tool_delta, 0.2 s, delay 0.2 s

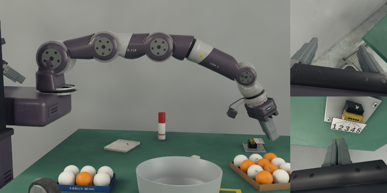R 403 316 1205, 45 89 10, -29 3 96, 7. L -508 173 1554, 69 61 39, 52 -5 -85, 94. Base. Camera 365, 0 16 99, 100 0 0

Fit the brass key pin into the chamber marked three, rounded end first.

R516536471493510454501 L500500500500500500500 B500500500
